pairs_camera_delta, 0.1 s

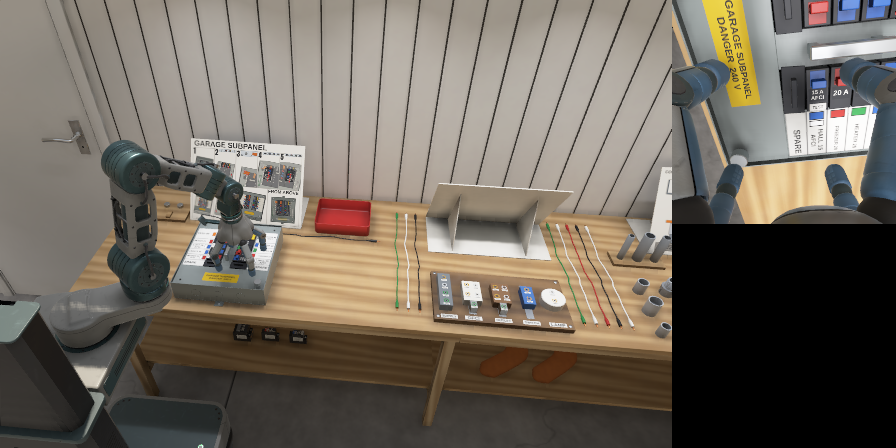R -292 101 1446, 2 74 67, 83 -38 40, 128, tips 0 -73 158, 74 0 158, 0 75 158, -74 0 158. Base. Camera 1939, 1 -76 -65

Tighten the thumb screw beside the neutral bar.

position x=+6 y=+6 z=-5 rotation rx=-0.5 ry=-13.4 rz=-11.3 grip=-18 thumb thumb_x=+0 thumb_y=+11 thumb_z=+0 index index_x=-11 index_y=+0 index_z=+0 middle middle_x=+0 middle_y=-10 middle_z=+0 ring ring_x=+10 ring_y=+0 ring_z=+0 | base forward=+0 left=+0 turn_left=+0.0
